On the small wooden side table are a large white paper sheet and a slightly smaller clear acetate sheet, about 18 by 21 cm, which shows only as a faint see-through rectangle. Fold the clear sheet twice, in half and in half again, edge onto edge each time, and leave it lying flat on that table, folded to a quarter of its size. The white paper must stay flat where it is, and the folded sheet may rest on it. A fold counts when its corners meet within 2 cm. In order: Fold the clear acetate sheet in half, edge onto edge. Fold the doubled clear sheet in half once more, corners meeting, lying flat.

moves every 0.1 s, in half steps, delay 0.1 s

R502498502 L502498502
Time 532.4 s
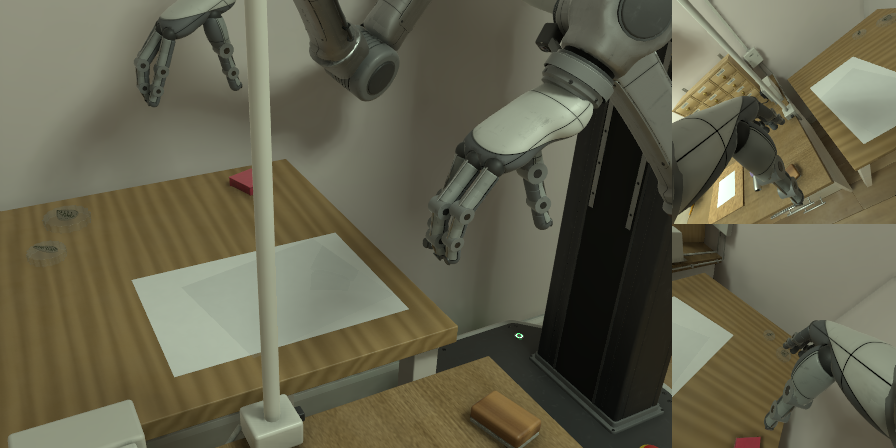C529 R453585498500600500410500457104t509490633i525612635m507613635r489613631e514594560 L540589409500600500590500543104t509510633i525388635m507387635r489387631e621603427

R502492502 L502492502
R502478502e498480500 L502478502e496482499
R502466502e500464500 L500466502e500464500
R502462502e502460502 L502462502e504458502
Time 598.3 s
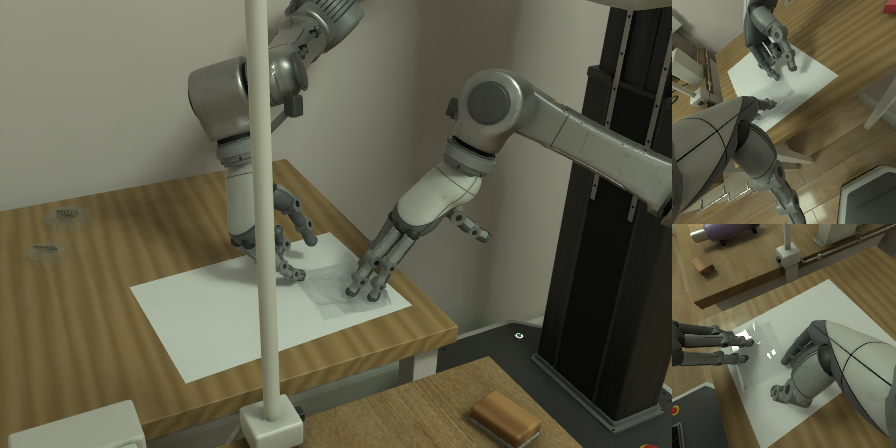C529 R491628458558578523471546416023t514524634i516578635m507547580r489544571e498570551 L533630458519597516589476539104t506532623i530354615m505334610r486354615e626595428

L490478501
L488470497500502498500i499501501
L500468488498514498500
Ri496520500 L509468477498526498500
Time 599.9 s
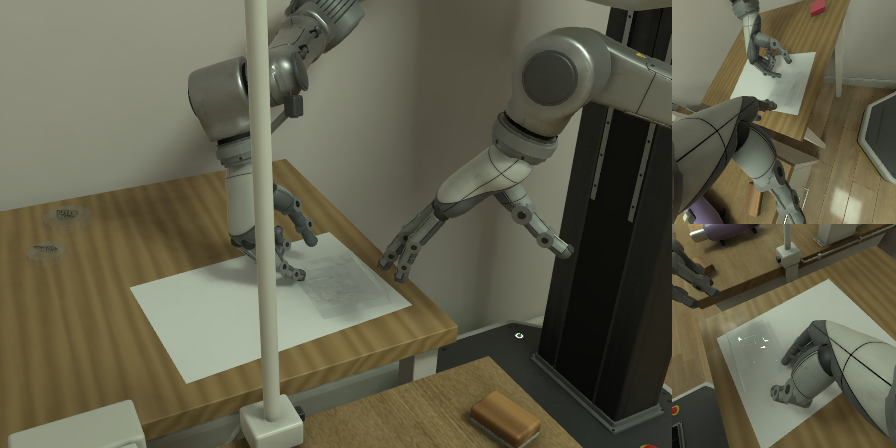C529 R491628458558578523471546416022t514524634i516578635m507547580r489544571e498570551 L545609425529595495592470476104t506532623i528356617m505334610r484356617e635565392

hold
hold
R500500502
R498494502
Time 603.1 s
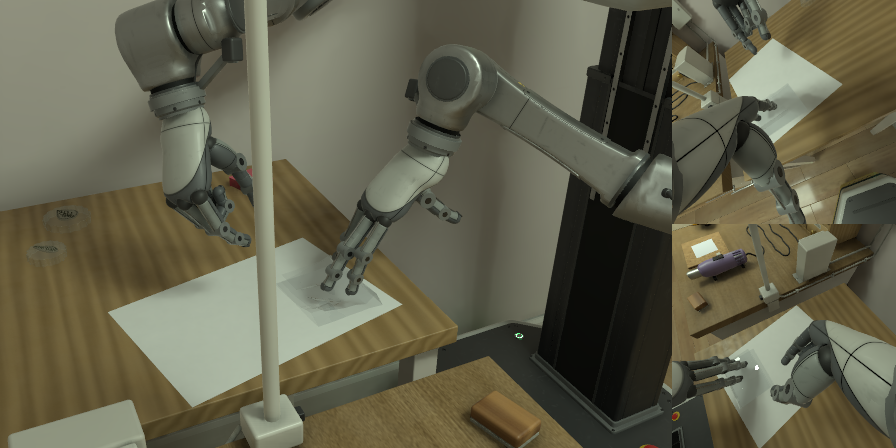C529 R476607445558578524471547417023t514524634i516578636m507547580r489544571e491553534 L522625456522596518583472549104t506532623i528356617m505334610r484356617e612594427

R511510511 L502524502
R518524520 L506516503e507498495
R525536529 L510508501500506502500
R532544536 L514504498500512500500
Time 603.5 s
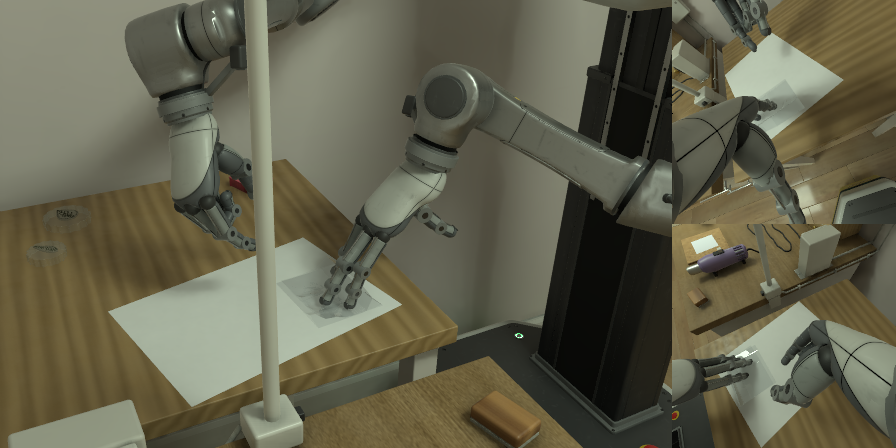C529 R478611448557578524471547417023t514524634i516578636m507547580r489544571e492555537 L523629456520596518583473549104t506532623i528356617m505334610r484355616e613595428

R537548539 L519502492502518498500
R540546535 L523502491502522498500
R535538527 L524502489502522498500
R530526520 L521502491502522498500
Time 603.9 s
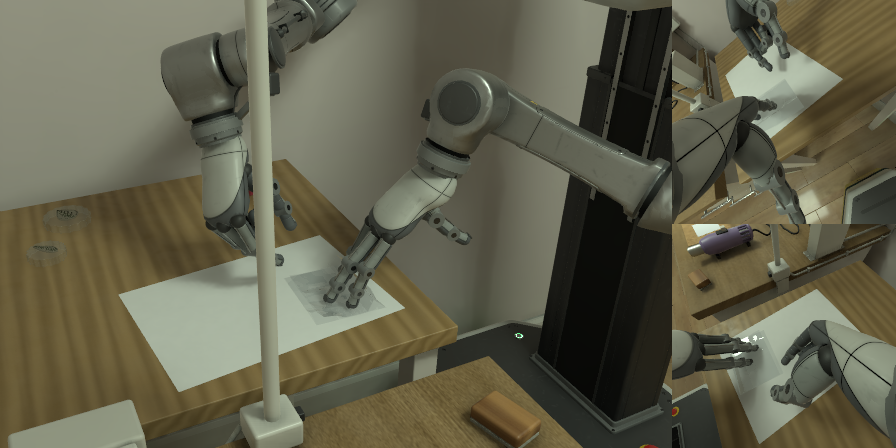C529 R486621455557578524471547417023t514524634i516578636m507547580r489544571e495565546 L526630455522596515589474538104t506532623i528356616m505334610r484354615e617593423

R519514512
R507504505 L506500499501506496500
hold
hold
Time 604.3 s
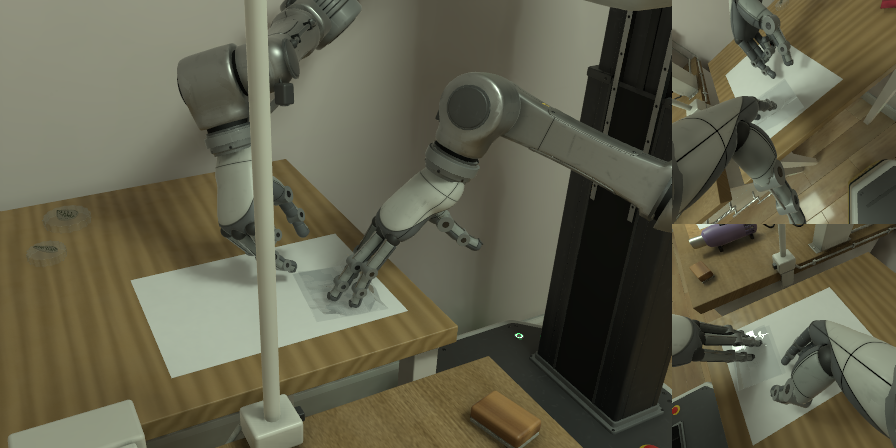C529 R489624457557578524471547417023t514524634i516578636m507547580r489544571e496568550 L528630453523596513592474530104t506532623i528356616m505334610r484354615e620591420

R510510503
R515522506 L504502502502500498500
R513524506
R506518503
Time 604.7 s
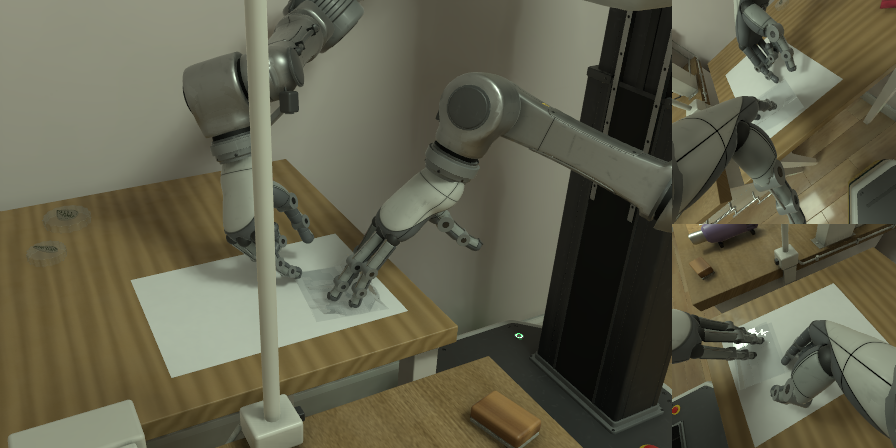C529 R490627458558578524471547417023t514524634i516578636m507547580r489544571e498570550 L528630453523596513592474530104t506532623i528356616m505334610r484354615e620591420

R502510502 L508500501
L514500502
L518502502
Ri499504500 L518502502
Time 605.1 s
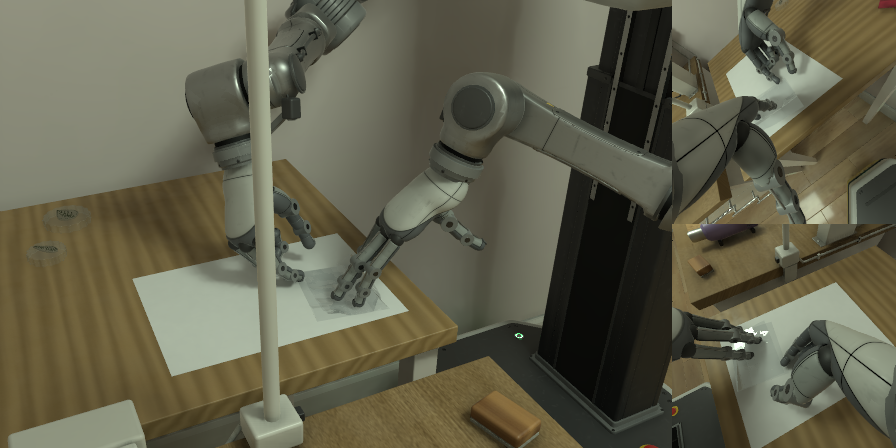C529 R491628457558578523471546416021t514524634i517575635m507547580r489544571e498570550 L530629453523596513592474530104t506532623i528356616m505334610r484354615e621591419

L518502500
Ri499505500 L518502500
Ri499505501
Ri499506501
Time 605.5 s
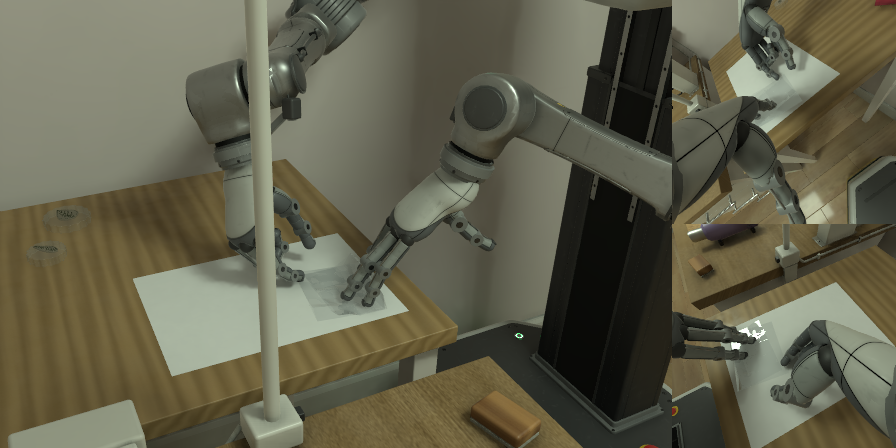C529 R491629457558578523471546416021t514524634i517575635m507547580r489544571e498570550 L533630453523597513592474530104t506532623i528355616m505334610r485354615e624591419

hold
Ri498507501
L506500501
L508500503
R499502504i498508501 L508502503
R499496504 L506502503
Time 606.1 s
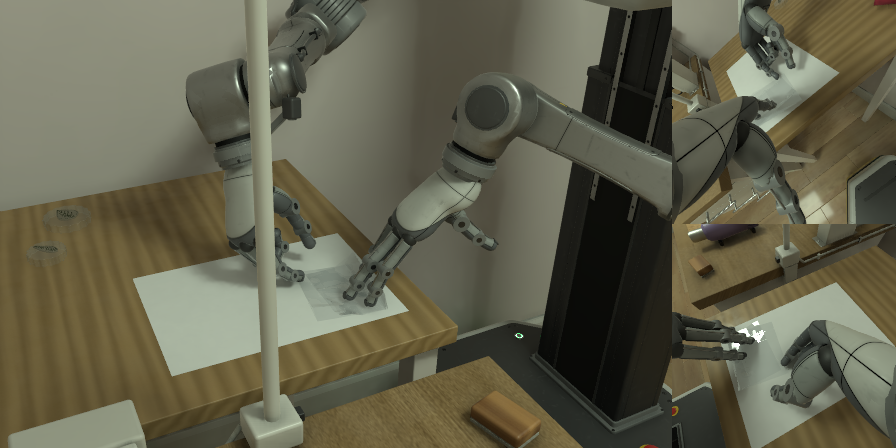C529 R491628457558578523471546416021t514524634i516575635m507547580r489544571e498570550 L533629454523596513592474530104t506532623i528355616m505334610r485354615e625591419

R499488504i498509501
R498478504e487488504
R496466499
R481444492i501496500 L500494502
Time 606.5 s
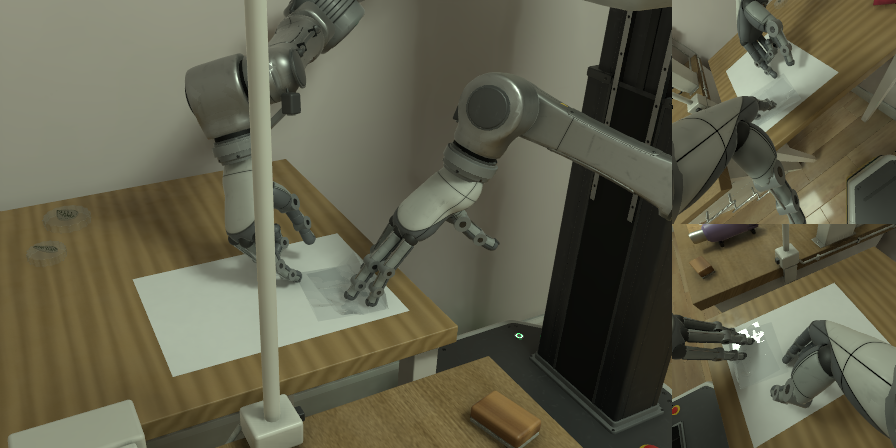C529 R491626458558578524471547417025t514524634i515584636m507547580r489544571e497570551 L534630454523596513592474530104t506532623i528355616m505334610r485354615e625591419

R464428485i501494500 L494486501
R445428475 L490478501
R437438470 L490470499500502498500
R443452471 L500462486498514498500
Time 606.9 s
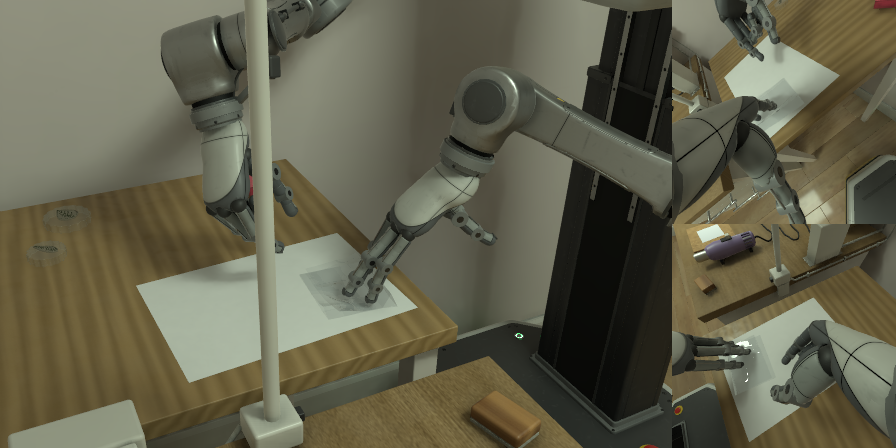C529 R483613454558578524471547417023t514524634i516579636m507547580r489544571e492562546 L532627454524596514592473530104t506532623i528356617m505334610r484356617e623591419

R456466478 L512460471498528498500
R475480489 L522460456498536498500
L525460445498536498500
R502498502 L531462433498536498500e528428421
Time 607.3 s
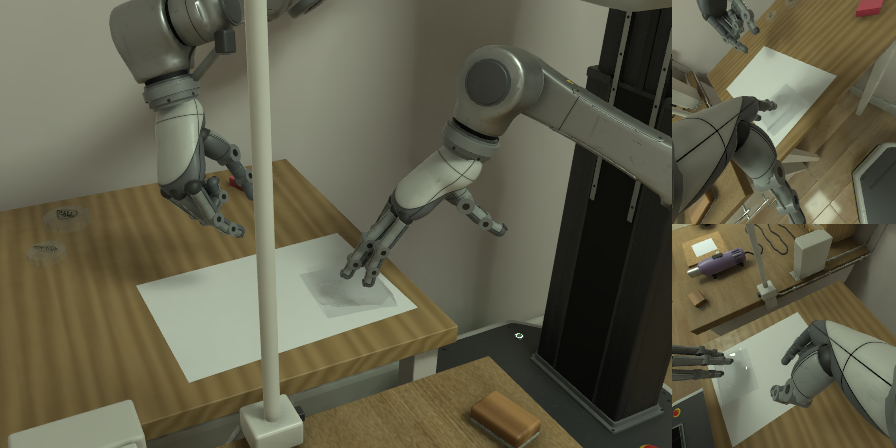C529 R473606449558578524471547417023t514524634i516579636m507547580r489544571e490553538 L534619447527596508595472514104t506532623i528356617m505334610r484356617e622585410

L536462424498536498500
L539464416498534498500
L539468416498530498500
L534474426498524498500
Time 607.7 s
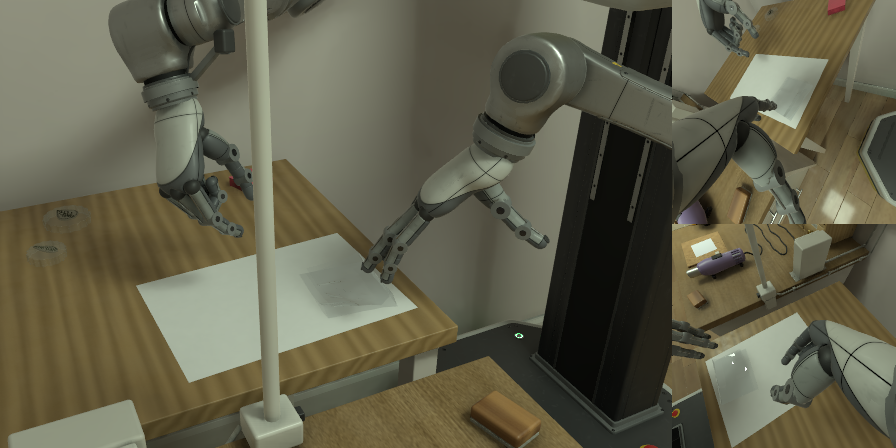C529 R473606449558578524471547417023t514524634i516579636m507547580r489544571e490553538 L541612431529596499595471489104t506532623i528356617m505334610r484356617e631568394

L525480443498518498500
L514488470
hold
L502498502500500500500
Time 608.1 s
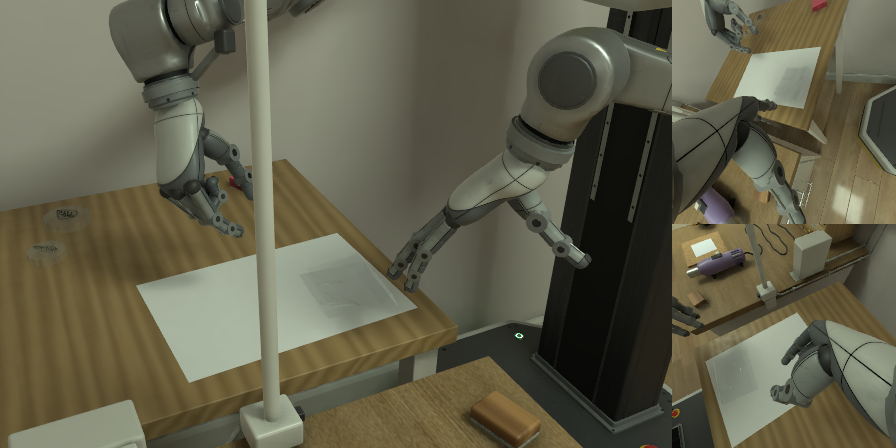C529 R473606449558578524471547417023t514524634i516579636m507547580r489544571e490553538 L547608418530595494592470476104t506532623i528356617m505334610r484356617e638555386

hold
hold
hold
hold
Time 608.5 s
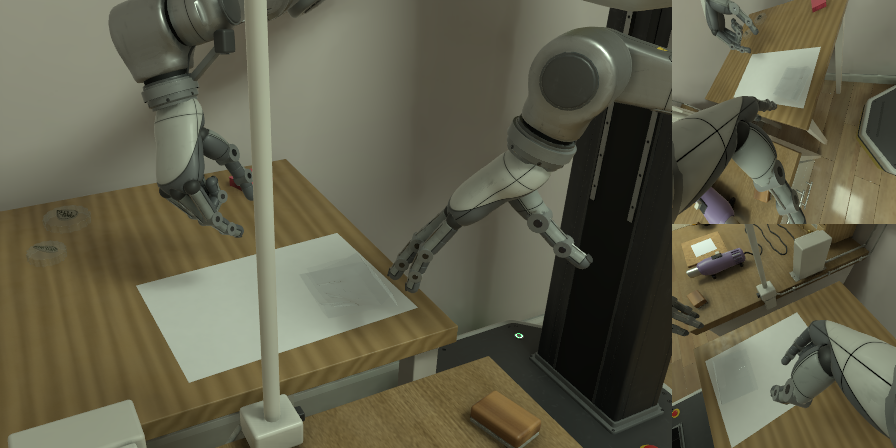C529 R473606449558578524471547417023t514524634i516579636m507547580r489544571e490553538 L547608418530595494592470476104t506532623i528356617m505334610r484356617e638555386

hold
hold
hold
hold
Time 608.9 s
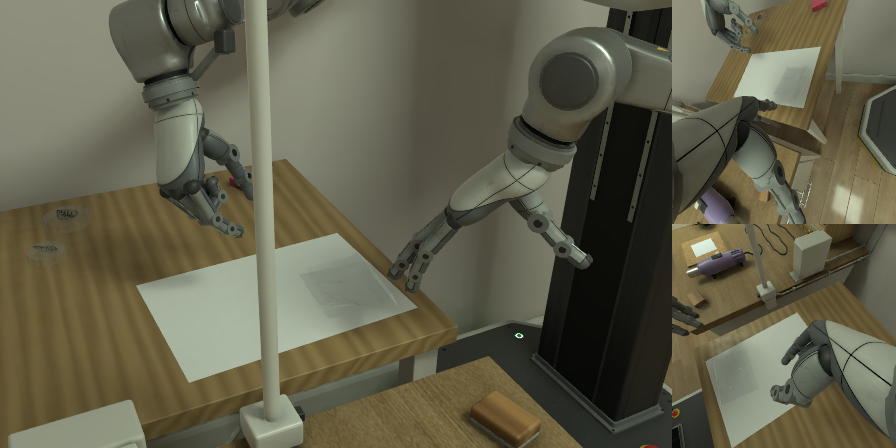C529 R473606449558578524471547417023t514524634i516579636m507547580r489544571e490553538 L547608418530595494592470476104t506532623i528356617m505334610r484356617e638555386

done
